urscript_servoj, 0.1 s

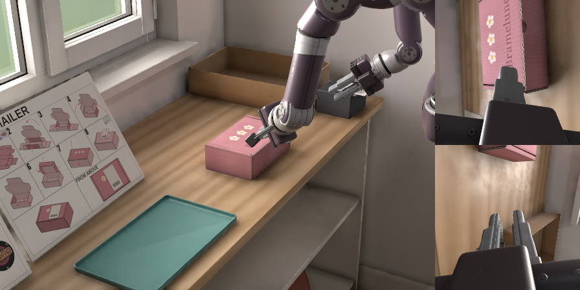R joints 17 26 61 105 -30 -65 -98, 440 -203 140, 79 22 -57, 54 18 82, 16. L joints 5 33 56 80 -56 -48 -68, 519 95 128, 58 -56 -59, -55 25 -79, 0. Torso joints 758. Base. Camera -131 1570 877, 42 -80 -44, -89 -46 -2
servoj([0.3044, 0.4471, 1.0594, 1.8256, -0.5196, -1.1274, -1.7165]) # right
rq_move(210) # right
servoj([0.0958, 0.5813, 0.9825, 1.3957, -0.9797, -0.8322, -1.1827]) # left
rq_move(255) # left
set_torso([0.758])
set_base([0.000, 0.000, 0.0000])

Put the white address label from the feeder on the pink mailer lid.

servoj([0.5780, 0.4610, 1.1301, 1.8260, -0.6205, -1.2447, -1.7931]) # right
rq_move(197) # right
servoj([0.1189, 0.6025, 0.8548, 1.4227, -1.1592, -0.7261, -0.9570]) # left
set_base([0.000, 0.000, -0.0002])
